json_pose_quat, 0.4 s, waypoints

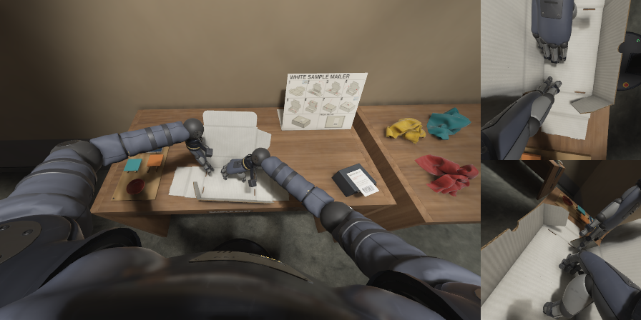R 454 86 17, 2 1 -100, 2 100 1, 73, tips 19 2 125, 21 90 126, 4 90 125, -12 91 121, -28 93 108. L 417 275 99, -57 51 -64, -49 42 77, 32, tips 56 -104 75, 39 -152 83, 1 -149 107, -18 -144 97, -40 -122 87. Base. Head 8 57. Camera 114 9 720, 54 8 -84, 14 -99 0
{"right": {"position": [0.454, 0.086, 0.017], "rotation": [0.010, 0.008, 1.000, 0.004], "gripper": 0.073, "thumb": [0.019, 0.002, 0.125], "index": [0.021, 0.090, 0.126], "middle": [0.004, 0.090, 0.125], "ring": [-0.012, 0.091, 0.121], "little": [-0.028, 0.093, 0.108]}, "left": {"position": [0.417, 0.275, 0.099], "rotation": [0.169, 0.375, -0.824, -0.389], "gripper": 0.032, "thumb": [0.056, -0.104, 0.075], "index": [0.039, -0.152, 0.083], "middle": [0.001, -0.149, 0.107], "ring": [-0.018, -0.144, 0.097], "little": [-0.040, -0.122, 0.087]}, "base": [0.000, 0.000, 0.000], "head": [0.141, 1.001]}

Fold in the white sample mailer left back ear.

{"right": {"position": [0.450, 0.080, -0.004], "rotation": [0.002, 0.006, 1.000, -0.014], "gripper": 0.080, "thumb": [0.014, 0.001, 0.125], "index": [0.021, 0.092, 0.125], "middle": [0.005, 0.099, 0.127], "ring": [-0.012, 0.092, 0.121]}, "left": {"position": [0.407, 0.327, 0.111], "rotation": [0.157, 0.333, -0.842, -0.395], "gripper": 0.031, "index": [0.030, -0.147, 0.092], "middle": [0.010, -0.155, 0.100], "little": [-0.040, -0.123, 0.084]}}
